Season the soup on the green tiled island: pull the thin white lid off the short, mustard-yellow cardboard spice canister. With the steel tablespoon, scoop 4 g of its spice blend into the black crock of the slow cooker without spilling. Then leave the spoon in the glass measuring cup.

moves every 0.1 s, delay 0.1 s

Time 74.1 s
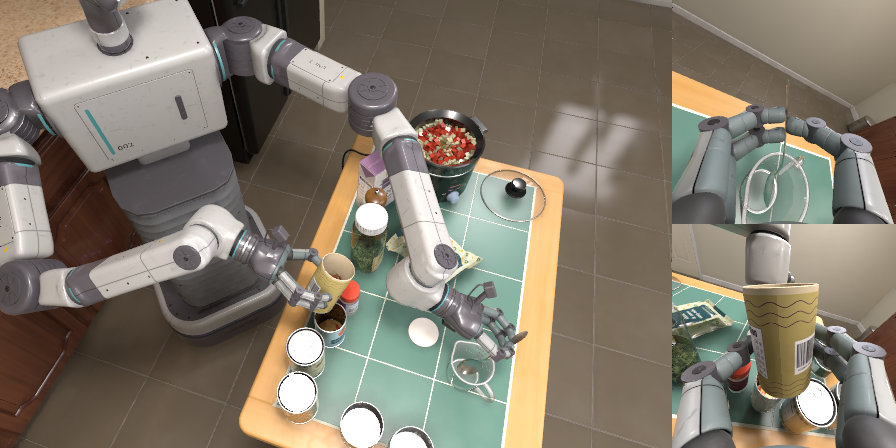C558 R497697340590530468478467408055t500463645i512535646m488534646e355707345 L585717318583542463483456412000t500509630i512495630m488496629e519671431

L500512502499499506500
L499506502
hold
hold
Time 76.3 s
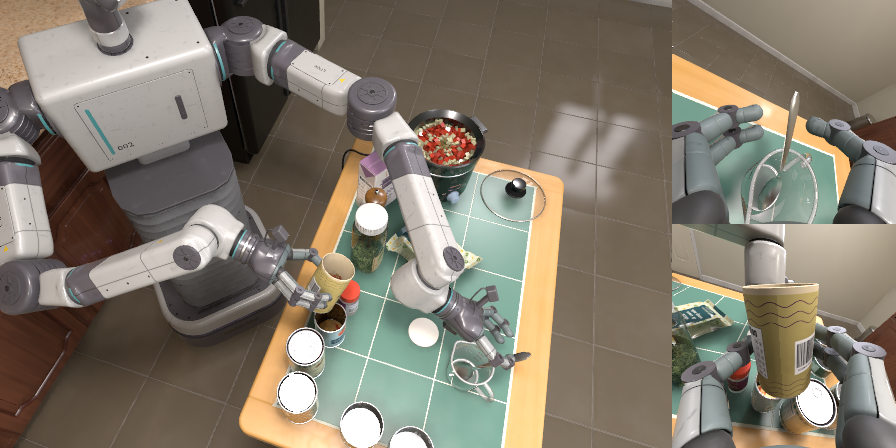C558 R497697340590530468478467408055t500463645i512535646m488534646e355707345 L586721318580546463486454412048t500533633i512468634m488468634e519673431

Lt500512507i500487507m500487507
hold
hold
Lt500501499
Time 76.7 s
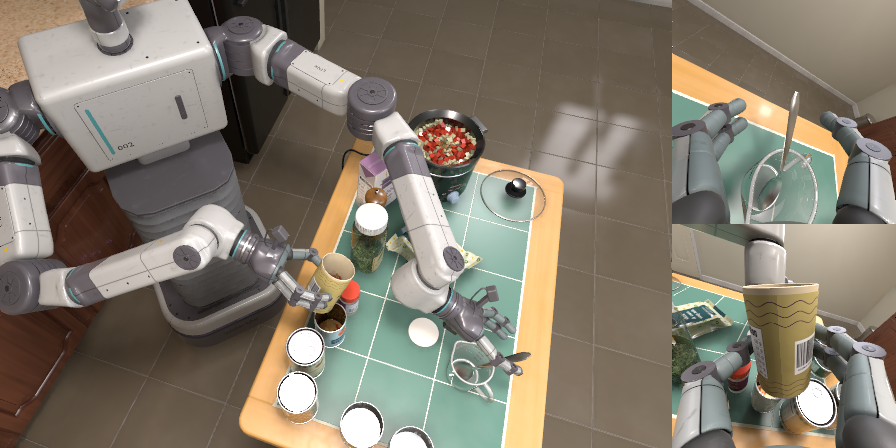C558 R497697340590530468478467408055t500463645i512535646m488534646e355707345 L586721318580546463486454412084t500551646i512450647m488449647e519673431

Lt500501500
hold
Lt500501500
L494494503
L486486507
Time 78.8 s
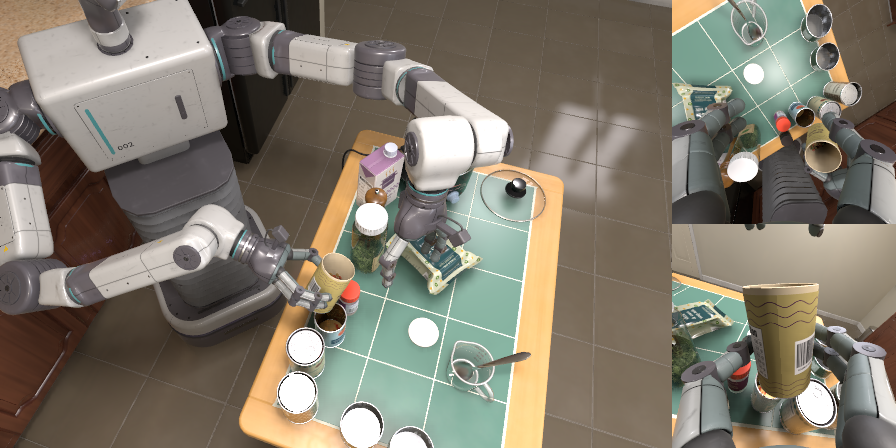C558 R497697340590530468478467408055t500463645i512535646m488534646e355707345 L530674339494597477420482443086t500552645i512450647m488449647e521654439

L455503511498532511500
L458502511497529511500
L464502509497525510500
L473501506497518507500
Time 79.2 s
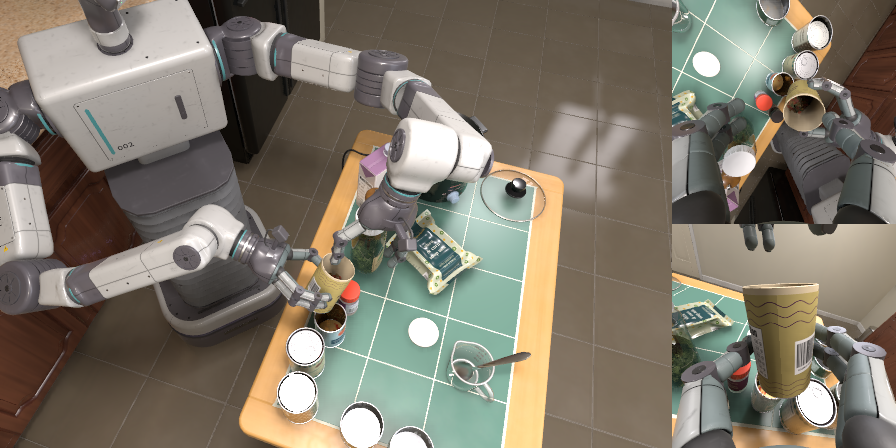C558 R497697340590530468478467408055t500463645i512535646m488534646e355707345 L511676344468593483407466487086t500552645i512450647m488449647e523661439

L482500504498511504500
L492499503499504502500
hold
hold
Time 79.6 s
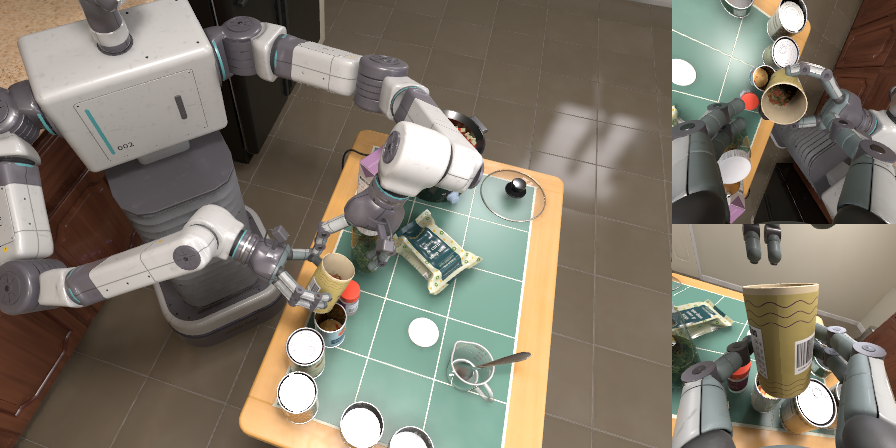C558 R497697340590530468478467408055t500463645i512535646m488534646e355707345 L506676345463591484408462497086t500552645i512450647m488449647e523663439

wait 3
L498499500
hold
L498499500
hold
hold
L496505500
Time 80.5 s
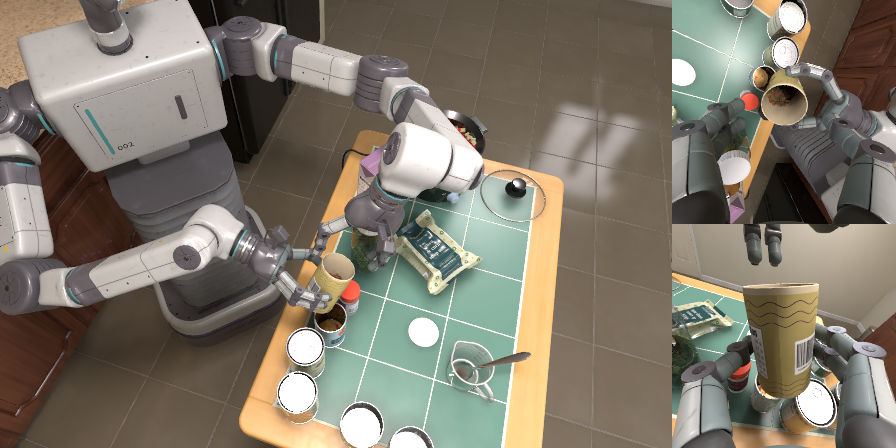C558 R497697340590530468478467408055t500463645i512535646m488534646e355707345 L506676345463591484408462497086t500552645i512450647m488449647e523663439

L493512498
L491517497
L489518497
L490518498
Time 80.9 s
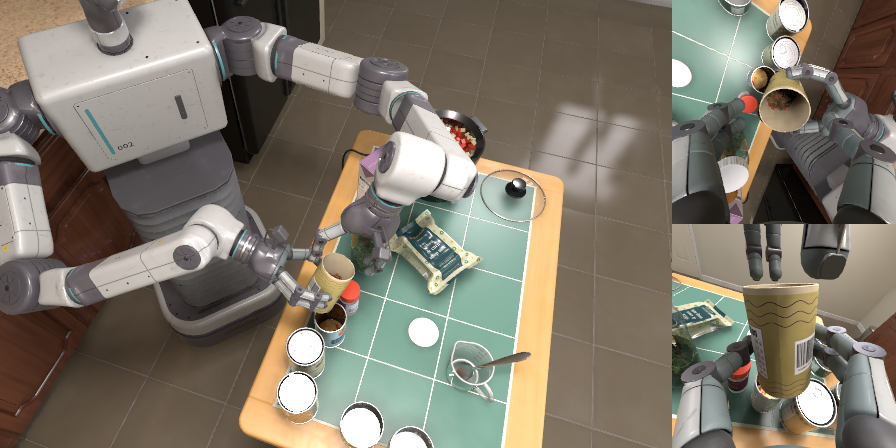C558 R497697340590530468478467408055t500463645i512535646m488534646e355707345 L504682343463591484408462497086t500552645i512450647m488449647e523666440

L492514498
L495508499
hold
hold
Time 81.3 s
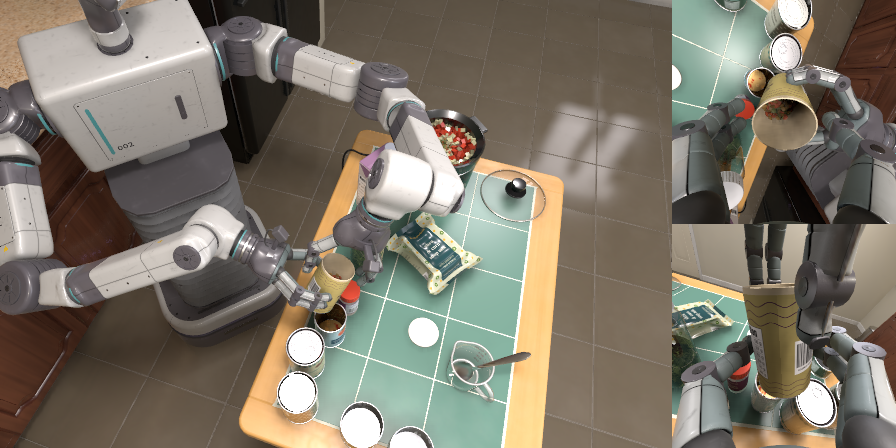C558 R497697340590530468478467408055t500463645i512535646m488534646e355707345 L502688343463592484408462497086t500552645i512450647m488449647e524668440

L498498501
Lt500497500i500502500m500502500
Lt500491498i500508498m500508499
Lt500488493i500512493m500512494
Lt500490492i500512489m500512490
Lt500494492i500512486m500513485
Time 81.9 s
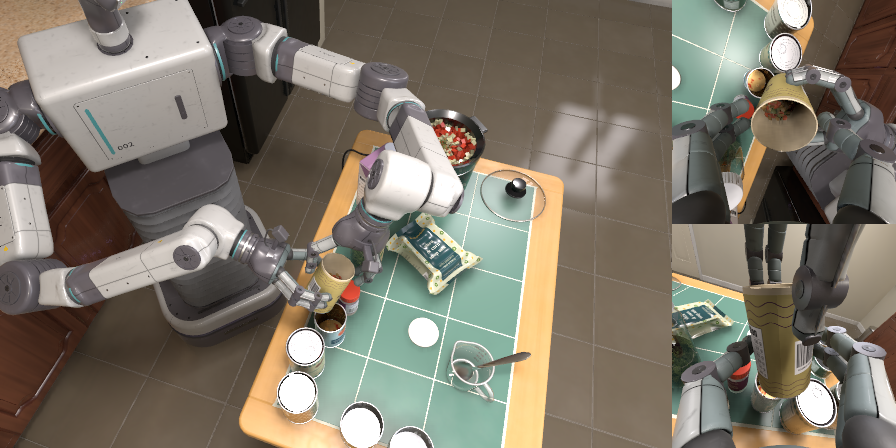C558 R497697340590530468478467408055t500463645i512535646m488534646e355707345 L502688343463591484408462497070t500544643i512457644m488456645e524668440

Lt500492490i500510490m500511489
Lt500490495i500500502m500499502
Lt500489501i500501504m500500505
Lt500487503i500508503m500507504
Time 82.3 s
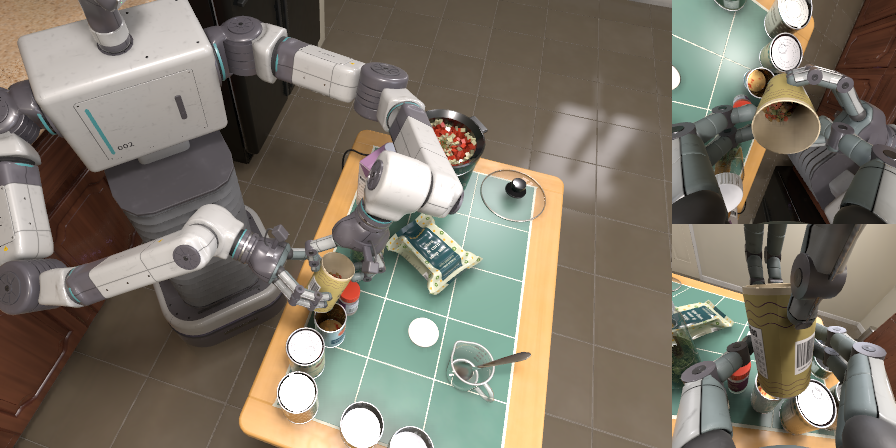C558 R497697340590529468478467408055t500463645i512535646m488534646e355707345 L501688343463591484408462497056t500538634i512465634m488466634e524669440

Lt500488501i500514498m500514499
Lt500487497i500515495m500514495
Lt500485494
Li500512496m500511496
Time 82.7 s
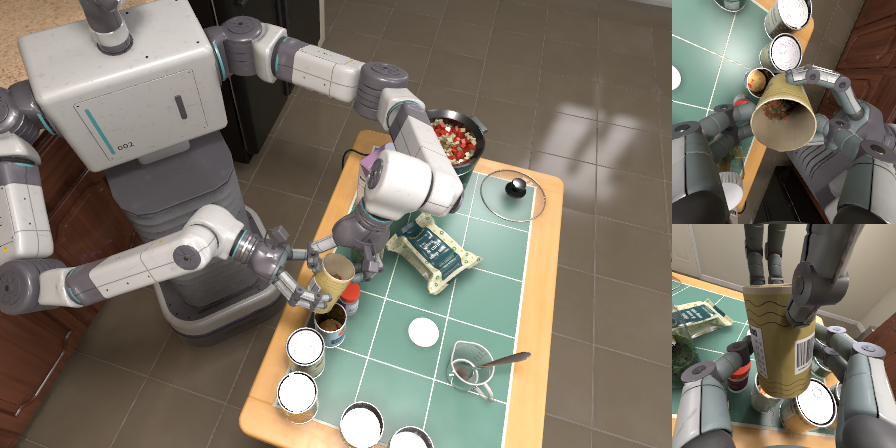C558 R497697340590530468478467408055t500463645i512535647m488534646e355707345 L502688343463592484408462497054t500537639i512465637m488466638e524668440

Li500510497m500509497
hold
Rt500516497i500487498m500487498
Rt500505499i500496499m500496499
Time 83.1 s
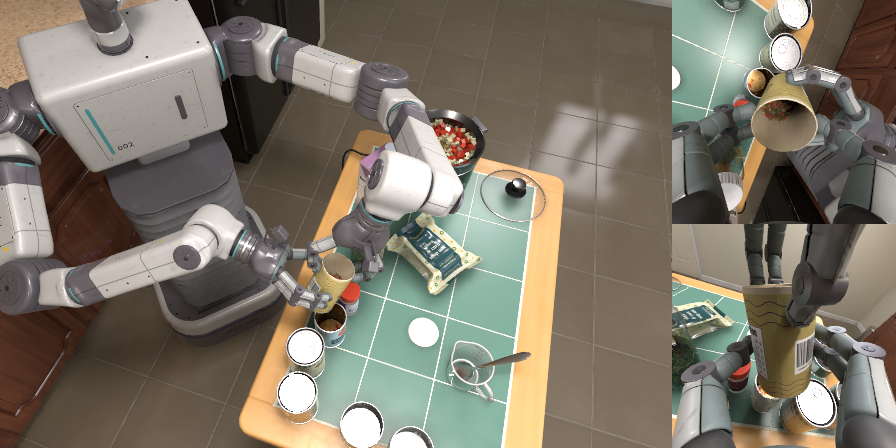C558 R497697340590530468478467408055t500463645i512535647m488534646e355707345 L502688343463591484408462497054t500537638i512466636m488466637e524668440

Rt500499500i500501500m500501500
Rt500499500i500501500m500501500
Rt500499500i500502500m500502500
Rt500498500i500502500m500502500
Rt500495500i500506500m500507500
Rt500489500i500511500m500511500
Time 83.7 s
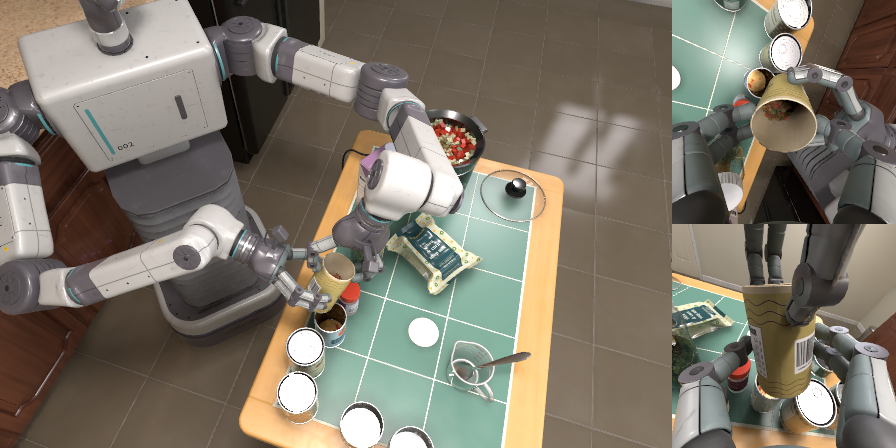C558 R497697340590530468478467408063t500458645i512539647m488538647e355707345 L502688343463591484408462497054t500537637i512466636m488466636e524668440

Rt500487500i500514500m500515500
Ri500511500m500511500
hold
Rt500499500
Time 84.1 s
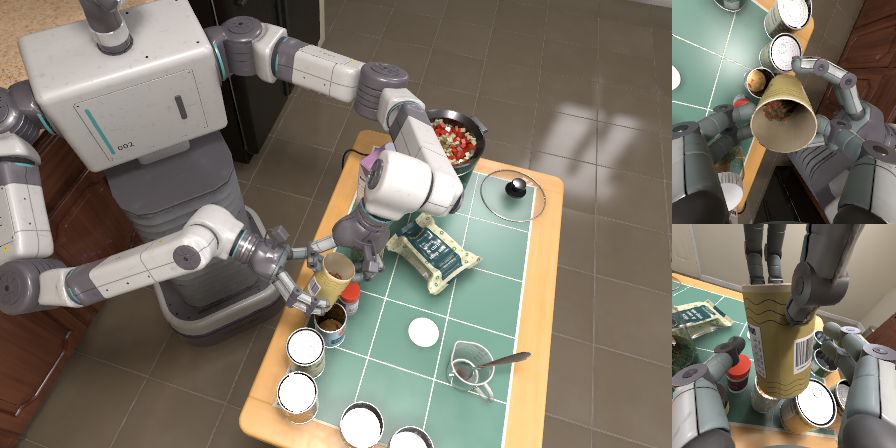C558 R497697340590530468478467408088t500446645i512551647m488552647e355707345 L502688343463591484408462497054t500537637i512466636m488466636e524668440

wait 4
R497498502
R489494504
R479489507
R466483509502501500500
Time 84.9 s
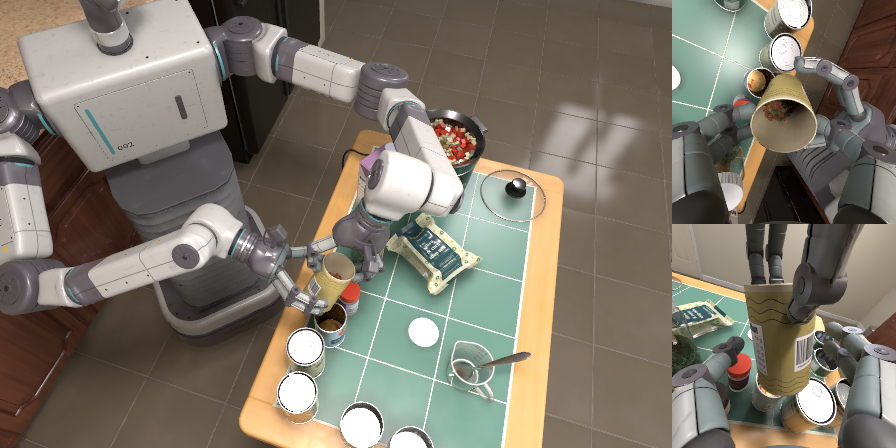C558 R496697341590530468478467408090t500446645i512553647m488553647e354707344 L502688343463591484408462497054t500537637i512466636m488466636e524668440

R457479509504502501500 L499498501
R452480504507505503500 L503499503501503497500
R452482498511509505500 L509501506501505494500
R457487493512511506500 L514502509502508491500
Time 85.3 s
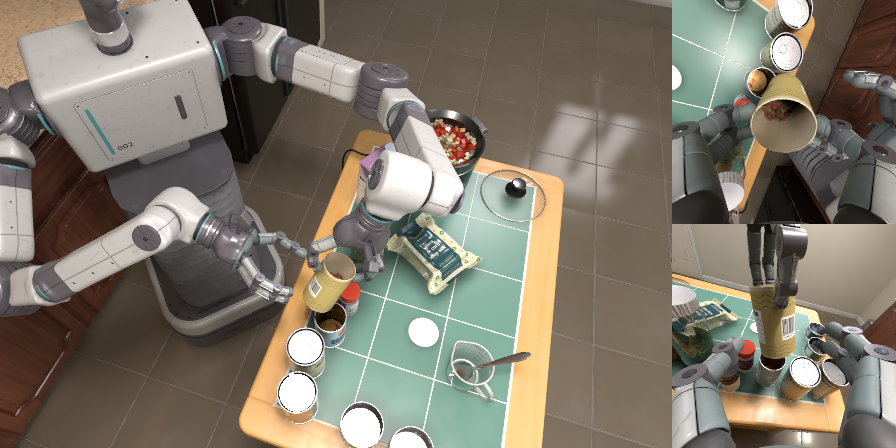C558 R477689343587535465474473407090t500446645i512553647m488553647e341704341 L503688343465593486407464499054t500537637i512466636m488466636e524668440

R460489490513512507500 L518504511503510488500
R462490489513513506500 L519505513503511487500
R463490488512514505500 L518507514503511488500
R463491488511515505500e493493497 L516509516504511488500
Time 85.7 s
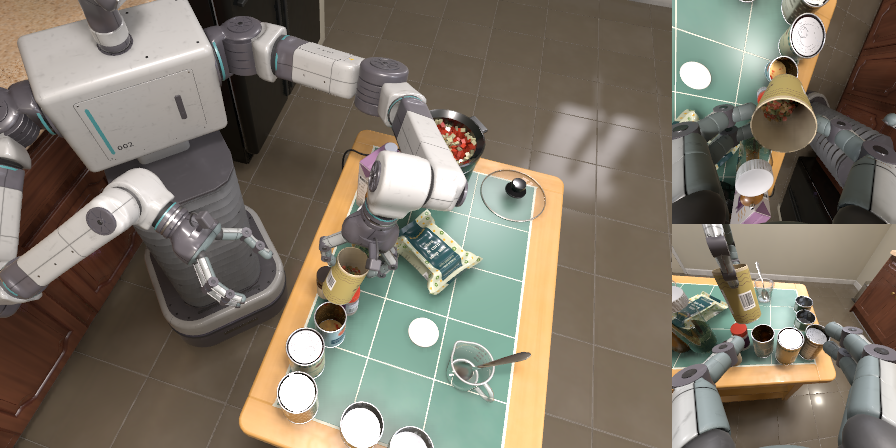C558 R460685338577549458459488410090t500446645i512553647m488553647e335700339 L511691348479598493403480512054t500537637i512466636m488466636e524665441

R465491489509514505500e495493497 L513510518504512488500
R471492491507512504500e495493498 L512511519505511489500e503495508
R478494493505509503500 L511513520505510490500
R488496497503505502500 L507510517504509492500
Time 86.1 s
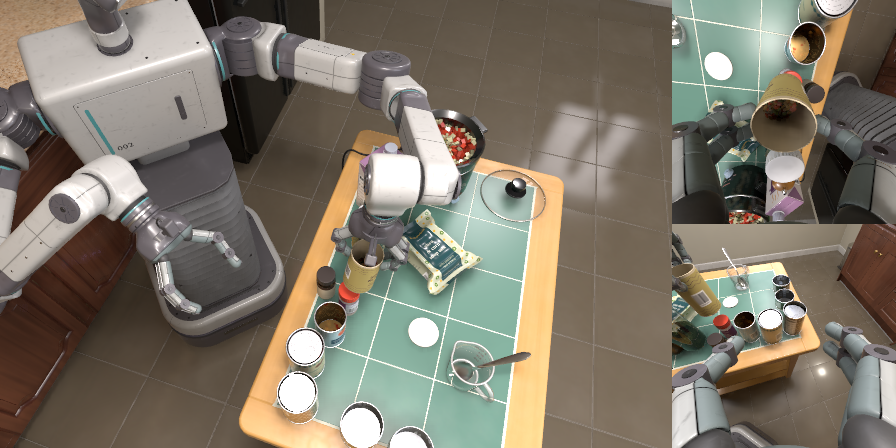C558 R447682333565559452443495418090t500446645i512553647m488553647e332697338 L518696356495600502404494527054t500537637i512466636m488466636e526663446

L505509514504507494500
L502504507
L500500503501501499500
hold
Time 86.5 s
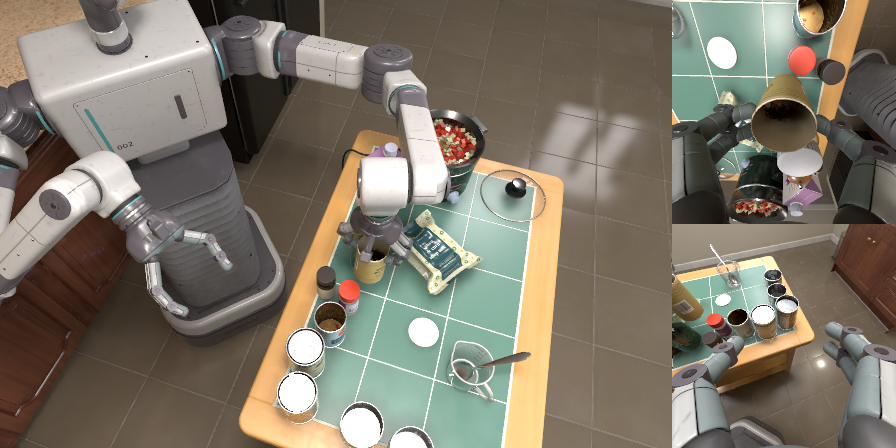C558 R445682332563561451441496420090t500446645i512553647m488553647e332697338 L520700360502600506406500535054t500537637i512466636m488466636e527664448

hold
hold
hold
L499497500
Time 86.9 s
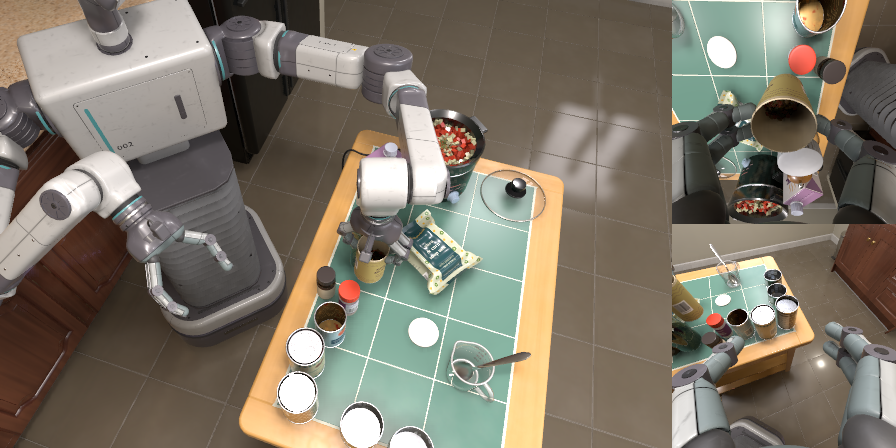C558 R445682332563561451441496420090t500446645i512553647m488553647e332697338 L520700360502600507406500535054t500537637i512466636m488466636e527664448

L499497501
hold
L499498501
hold
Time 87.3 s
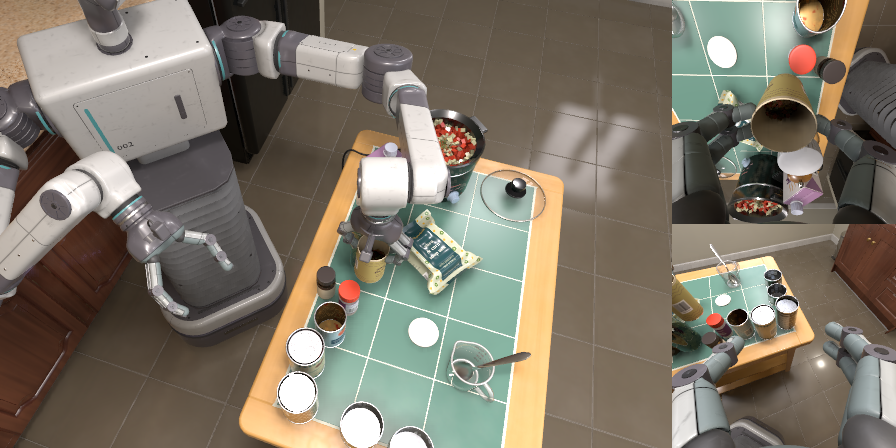C558 R445682332563560451441496420090t500446645i512553647m488553647e332697338 L520700360502600507406500535054t500537637i512466636m488466636e527663448

hold
hold
hold
hold
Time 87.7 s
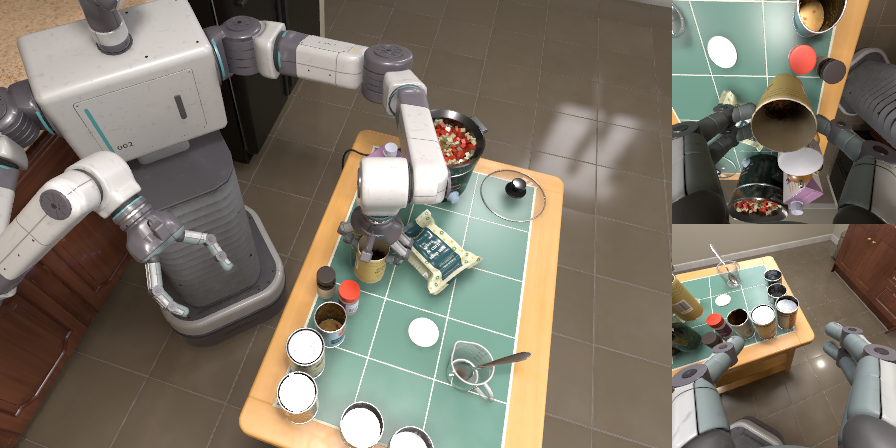C558 R445682332563560451441496420090t500446645i512553647m488553647e332697338 L520700360502600507406500535054t500537637i512466636m488466636e527663448

L500504503499500499500
L501510505
L500519506499500499500
L498524504
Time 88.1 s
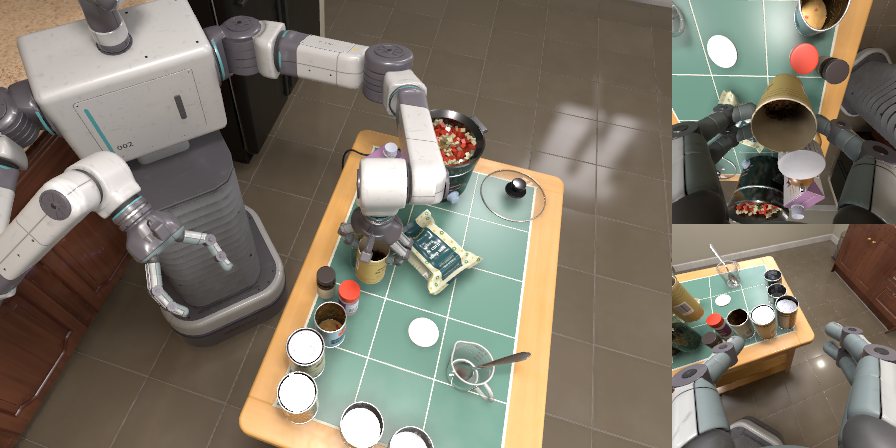C558 R445682332563560451441496420090t500446645i512553647m488553647e332697338 L521702361503600506406501535054t500537637i512466636m488466636e528665449

R499499501 L497529503
L497529502
L496530502
L496529502
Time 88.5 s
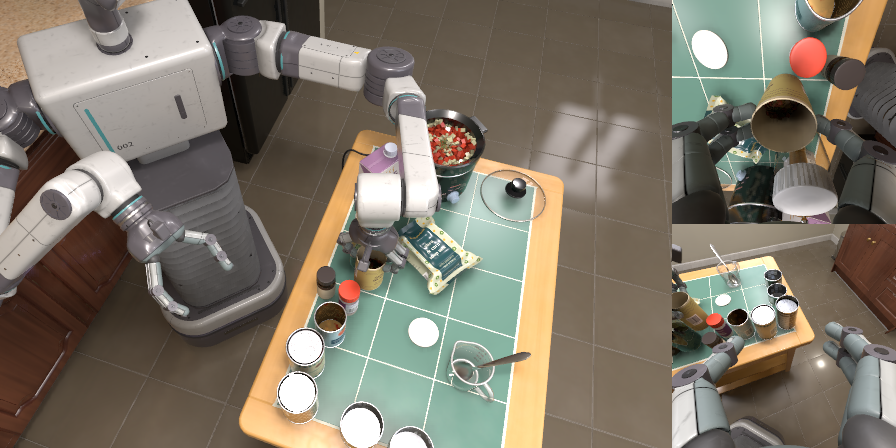C558 R445682332563561451441496420090t500446645i512553647m488553647e332697338 L520714362504600505406501535054t500537637i512466636m488466636e529669452

L497524502
L497521502
L498514501
L498510501
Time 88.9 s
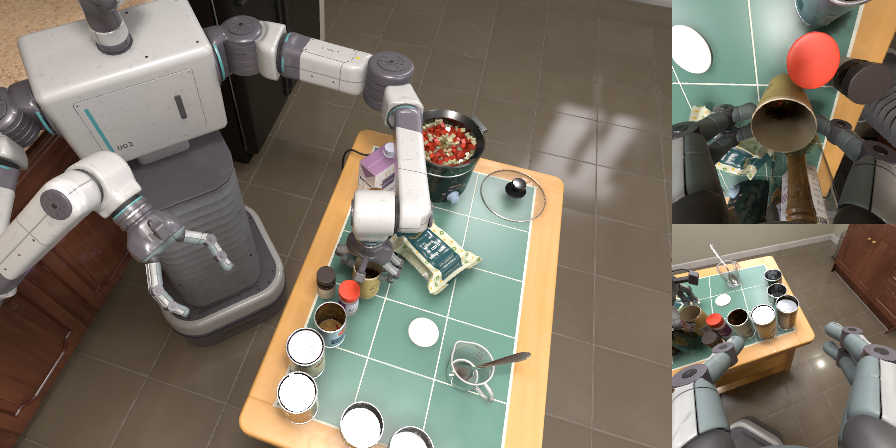C558 R445682333563560451441496420090t500446645i512553647m488553647e332697338 L519727363503600506406501535054t500537637i512466636m488466636e529674453

L498504501
hold
hold
hold
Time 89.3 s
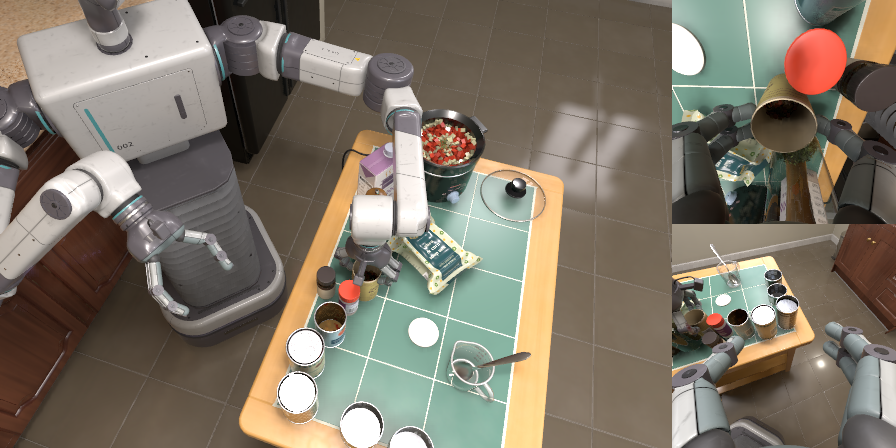C558 R445682333563560451441496420090t500446645i512553647m488553647e332697338 L519729363504600505406502535054t500537637i512466636m488466636e529675453

hold
hold
hold
hold
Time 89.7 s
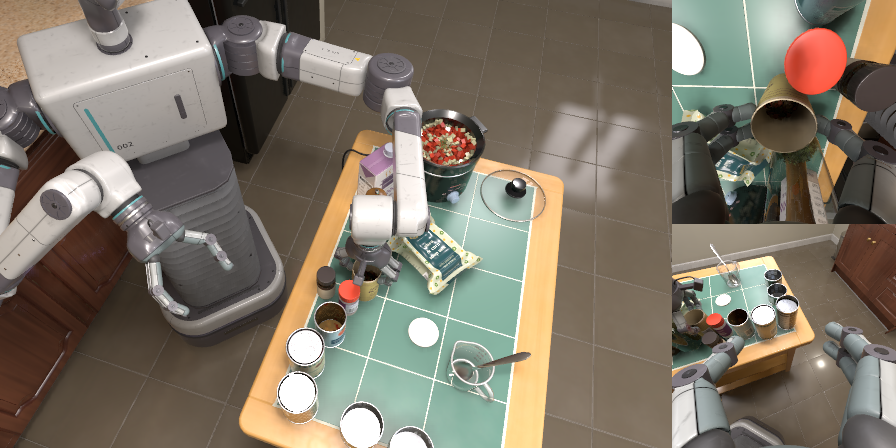C558 R445682333563560451441496420090t500446645i512553647m488553647e332697338 L519729363504600505406502535054t500537637i512466636m488466636e529675453

hold
Lt500491497i500506499m500507498
Lt500498500i500501500m500501500
Lt500501501i500500501m500499501
Lt500500502i500499503m500499503
Lt500501503i500498504m500498504
Lt500501504i500498505m500498505
